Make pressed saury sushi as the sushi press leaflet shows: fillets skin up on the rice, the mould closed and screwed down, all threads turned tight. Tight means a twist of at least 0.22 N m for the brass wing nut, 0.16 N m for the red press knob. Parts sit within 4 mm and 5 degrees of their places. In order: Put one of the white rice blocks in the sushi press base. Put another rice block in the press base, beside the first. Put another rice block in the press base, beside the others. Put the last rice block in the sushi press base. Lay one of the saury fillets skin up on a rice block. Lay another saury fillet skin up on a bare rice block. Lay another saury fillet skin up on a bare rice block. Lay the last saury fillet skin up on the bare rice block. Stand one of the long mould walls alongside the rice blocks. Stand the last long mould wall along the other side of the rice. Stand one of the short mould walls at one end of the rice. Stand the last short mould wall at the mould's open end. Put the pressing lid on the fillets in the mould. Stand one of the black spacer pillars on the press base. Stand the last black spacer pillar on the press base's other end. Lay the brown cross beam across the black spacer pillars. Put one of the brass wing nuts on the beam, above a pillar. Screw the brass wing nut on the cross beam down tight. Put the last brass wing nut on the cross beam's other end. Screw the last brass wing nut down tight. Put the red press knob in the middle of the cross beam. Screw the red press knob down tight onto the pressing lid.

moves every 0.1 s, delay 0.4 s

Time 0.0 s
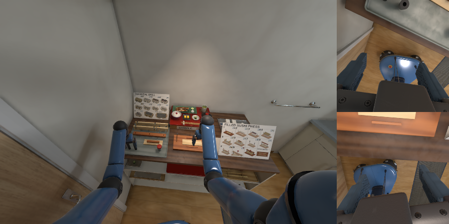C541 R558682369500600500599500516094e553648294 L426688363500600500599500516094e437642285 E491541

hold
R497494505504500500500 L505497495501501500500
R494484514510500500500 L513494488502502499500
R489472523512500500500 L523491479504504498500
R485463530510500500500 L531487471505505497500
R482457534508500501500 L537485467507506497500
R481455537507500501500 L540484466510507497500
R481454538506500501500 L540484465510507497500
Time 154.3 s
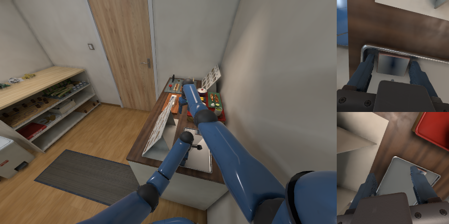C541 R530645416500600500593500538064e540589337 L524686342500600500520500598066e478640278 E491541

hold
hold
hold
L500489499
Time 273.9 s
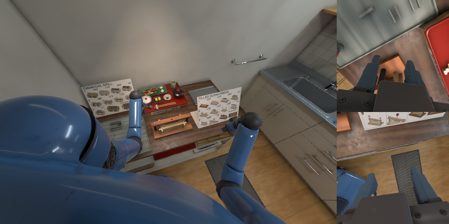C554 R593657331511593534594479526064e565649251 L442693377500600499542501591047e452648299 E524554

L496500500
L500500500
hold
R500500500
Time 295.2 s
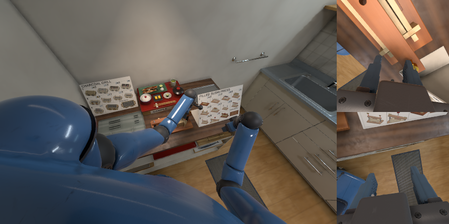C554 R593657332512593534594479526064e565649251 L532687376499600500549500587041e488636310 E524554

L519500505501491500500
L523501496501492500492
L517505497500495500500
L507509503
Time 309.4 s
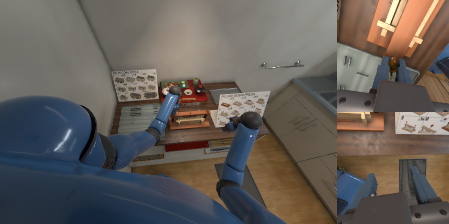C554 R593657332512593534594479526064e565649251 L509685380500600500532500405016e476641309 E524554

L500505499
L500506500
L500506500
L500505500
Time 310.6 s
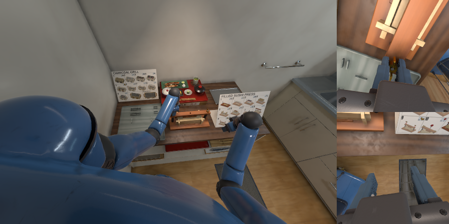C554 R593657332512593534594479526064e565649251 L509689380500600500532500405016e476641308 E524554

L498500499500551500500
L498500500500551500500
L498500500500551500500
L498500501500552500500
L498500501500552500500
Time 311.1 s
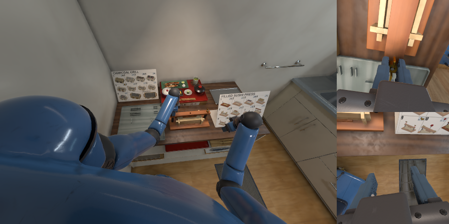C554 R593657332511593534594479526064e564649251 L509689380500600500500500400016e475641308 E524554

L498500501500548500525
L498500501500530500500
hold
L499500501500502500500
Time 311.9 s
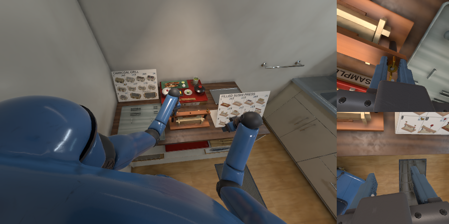C554 R593657332512593534594479526064e565649251 L508690380500600500405500467029e475641308 E524554

L506490504500499500500
L500493512500496500500
L494498520500493500500
L499500520500491500500
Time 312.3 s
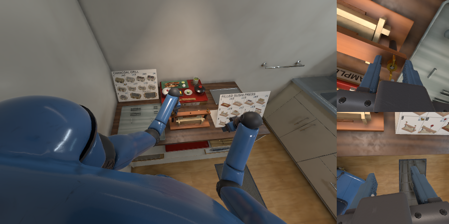C554 R593657332512593534594479526064e565649251 L509689380500600500405500468041e476641308 E524554

L509500515500491500500
L516500510500491500500
L517499506500491500500
L516499496501491500500
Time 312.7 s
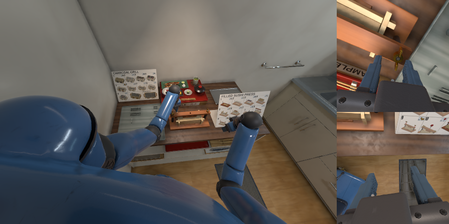C554 R593657332512593534594479526064e565649251 L509687385500600500407500462041e477638313 E524554

L514499484501491500500
L514500478500490500500
L514500480500490499500
L503500483500491500500
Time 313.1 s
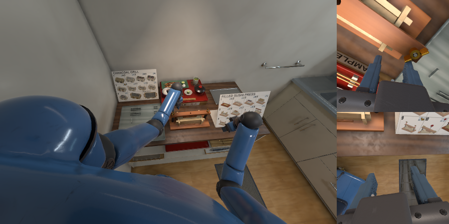C554 R593657332512593534594479526064e565649251 L514687390500600499414499450042e481633318 E524554

L491500485499491500500
L485500488499491500500
L482500491499491500500
L480500502500491500500
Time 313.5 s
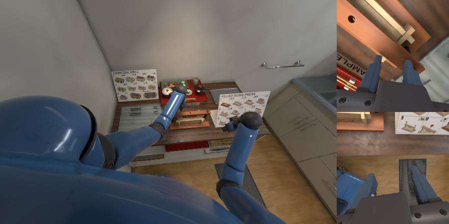C554 R593657332512593534594479526064e565649251 L520687383500600500422500438041e482636313 E524554

L479500513500491500500
L477500518500491500500
L478500518500491500500
L488500518500491500500
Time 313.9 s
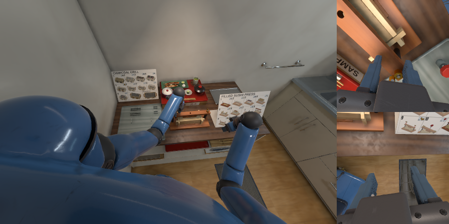C554 R593657332512593534594479526064e565649251 L515687378500600500431500427041e478640308 E524554

L501500518500491500500
L508499518500491501500
L511499515501491501500
L516499505501491500500
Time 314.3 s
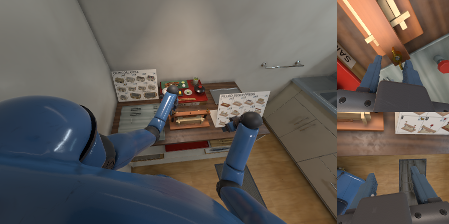C554 R593657332512593534594479526064e565649251 L505687384500600500442500418041e475639312 E524554

L520500494500491500500
L523500490500491500500
L523500490500491499500
L512499487500490499500
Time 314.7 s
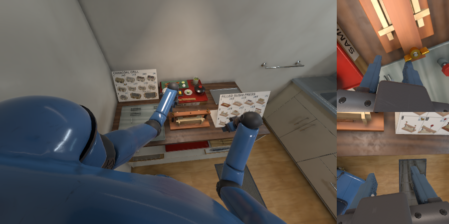C554 R593657332512593534594479526064e565649251 L508687392500600500454499411042e478634318 E524554

L500499483500490500500
L494500481500491500500
L490500483500491500500
L482501491500491500500
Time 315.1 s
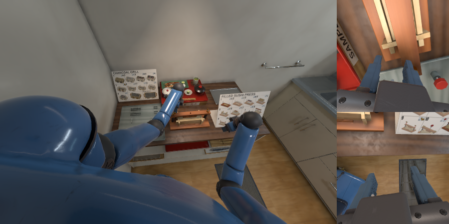C554 R593657332512593534594479526064e565649251 L517687389500600499467500406041e482633317 E524554

L477500500500492500500
L483500503499495500500
hold
hold
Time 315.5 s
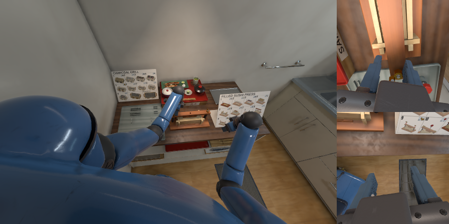C554 R593657332512593534594479526064e565649251 L515687382500600500481500402041e479638311 E524554

hold
hold
hold
L487500500500496500500
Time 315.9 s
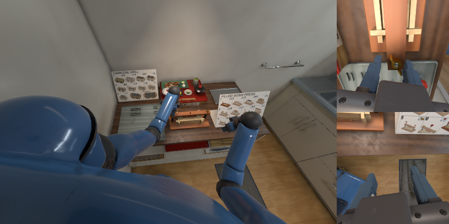C554 R593657332512593534594479526064e565649251 L509687382500600499489499401042e476640310 E524554

L477500502500492500500
L481500508500491500500
L490500515500491500500
L496500519500491500500
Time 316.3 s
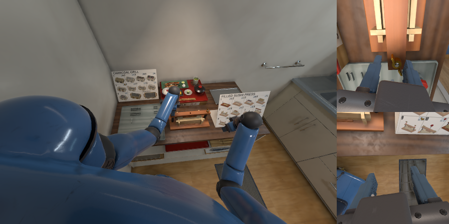C554 R593657332512593534594479526064e565649251 L508687382500600499490499401041e476640310 E524554

L501500519501491500500
L511500512501491501500
L520500505500491501500
L525499504500491500500
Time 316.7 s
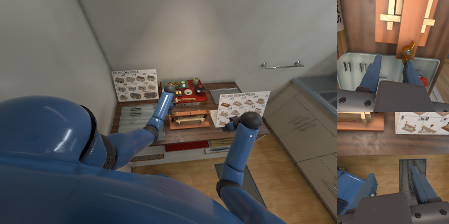C554 R593657332512593534594479526064e565649251 L501687387500600499504499400042e474640312 E524554

L524499503500491499500
L518499495500491500500
L510500486500490500500
L504500481500490500500
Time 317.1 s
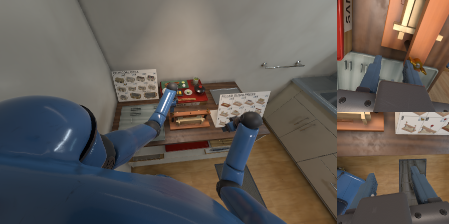C554 R593657332512593534594479526064e565649251 L507688391500600499518499402041e477635317 E524554

L500500480500491499500
L490500483500491499500
L479500486500491500500
L474500487500491501500
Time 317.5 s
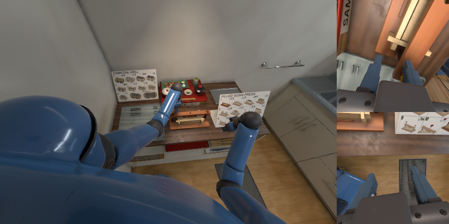C554 R593657332512593534594479526064e564649251 L513687388500600500532500405041e479634317 E524554

L474500487500491500500
L478500497499491500500
L483500508499491500500
L487500515500491500500
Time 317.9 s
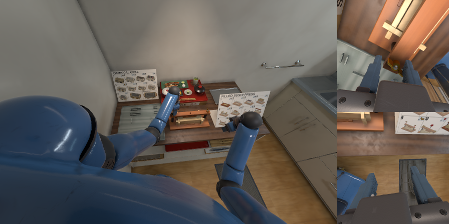C554 R593657332511593534594479526064e564649251 L507687381500600500545500411041e476640310 E524554

L491500517500491501500
L502500516500491501500
L514500516500491500500
L518500516500491500500
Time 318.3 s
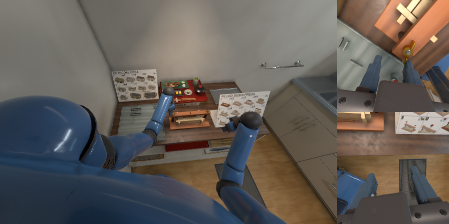C554 R593657332512593534594479526064e565649251 L499688382501600499557499418042e472643308 E524554

L518499516501491500500
L517499506501491500500
L515500493500491500500
L514500486500491500500
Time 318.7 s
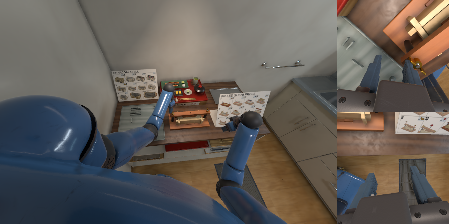C554 R593657332512593534594479526064e565649251 L501688388500600499568499427041e473639313 E524554

L511500483500491499500
L500500480500491499500
L491501479500491500492
L493505484
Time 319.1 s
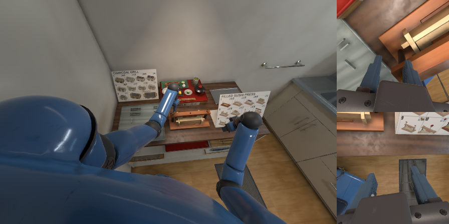C554 R593657332512593534594479526064e565649251 L508688389500600499578500437041e477635316 E524554

L501510491
L503507496500500500500
hold
hold
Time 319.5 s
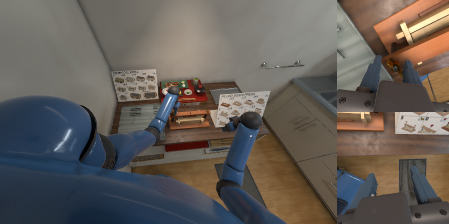C554 R593657332511593534594479526064e564649251 L507688381500600500585500448041e475640310 E524554

L500500501500500500466
hold
L500500500
hold
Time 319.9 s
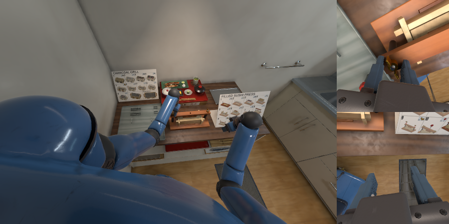C554 R593657332512593534594479526064e565649251 L508691380500600500585500448033e475641308 E524554

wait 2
L500500500500514500500
L500500500500528500500
L500500500500533500500
L500500500500534500500
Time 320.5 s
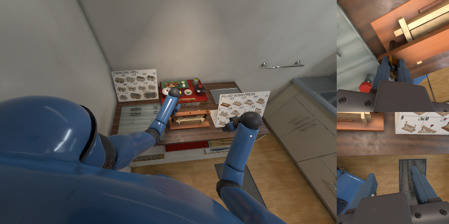C554 R593657332512593534594479526064e565649251 L508691380500600500585500448016e475641308 E524554

L500500500500534500500
L500500500500534500500
L500500500500534500500
L500500500500533500500
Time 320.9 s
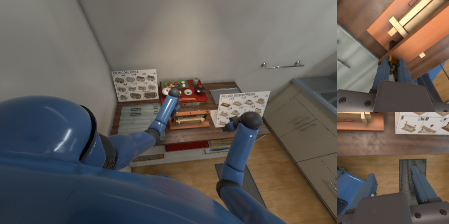C554 R593657332512593534594479526064e565649251 L508691380500600500563500423016e475641308 E524554

L500500500500533500500
L500500500500533500500
L500500500500531500500
L500500500500527500500
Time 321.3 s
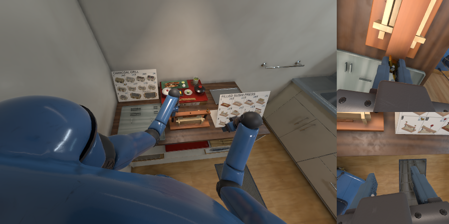C554 R593657332512593534594479526064e565649251 L508691380500600500516500401016e475641308 E524554

L500500499500520500500
L500500499499514500500
L500500499499508500500
hold
